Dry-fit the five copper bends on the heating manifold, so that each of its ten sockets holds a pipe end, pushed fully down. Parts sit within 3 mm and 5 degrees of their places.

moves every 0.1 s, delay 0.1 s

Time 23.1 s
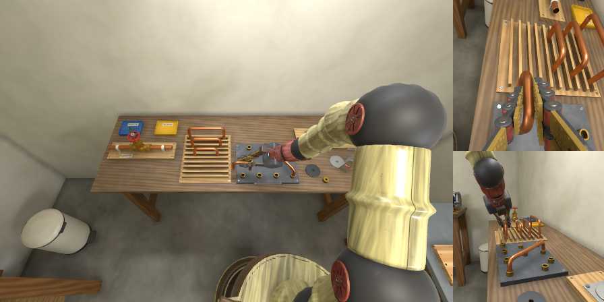C557 R524693359431569521501472596013e564553293

R520507494e513505508
R506510498e506508511
R500507499e502507508
Re501505504
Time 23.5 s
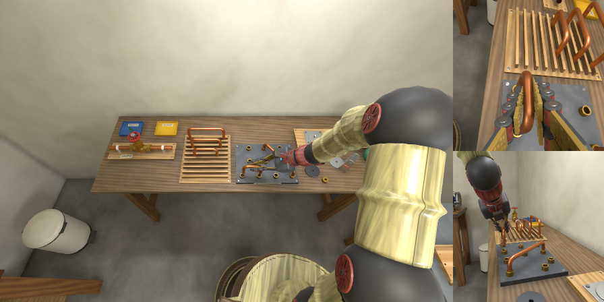C557 R531697357431570520500473596013e567556295

R501498499501500500500
hold
hold
R500502499
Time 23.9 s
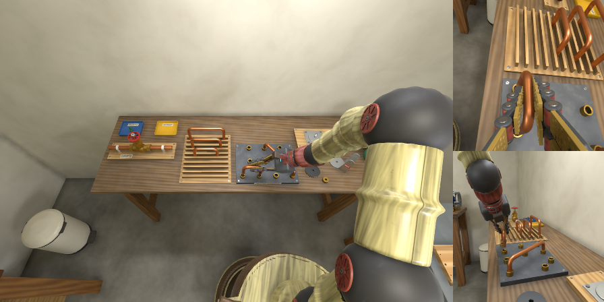C557 R531697357431569520500472596013e567556295

R500506498
R500508498
R500506498
R500505498
